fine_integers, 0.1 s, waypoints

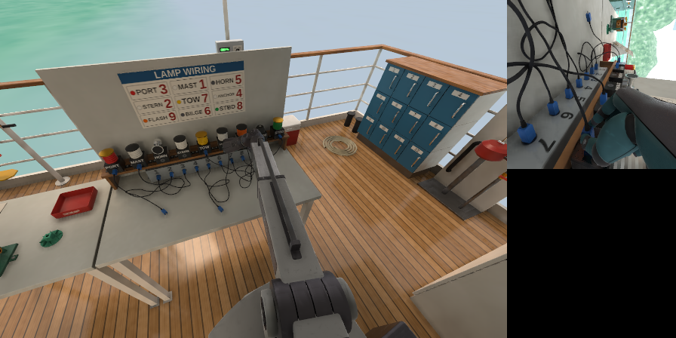R 856 -105 148, 77 -2 -64, 1 100 -1, 0, tips 17 40 121, 16 64 122, 7 32 70, -8 28 64, -17 31 57. Base. Camera 25 135 836, 64 -31 -71, -44 -90 0
85556,-10474,14846,99,22662,-178,0,1658,3992,12055,1642,6397,12240,696,3245,6951,-797,2833,6432,-1697,3089,5653,0,0,0

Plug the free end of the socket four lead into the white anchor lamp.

86295,-10658,14807,179,22639,-230,0,2013,6984,10359,2242,2784,10600,691,3240,6926,-818,2844,6254,-1641,3092,5740,12,-66,-1
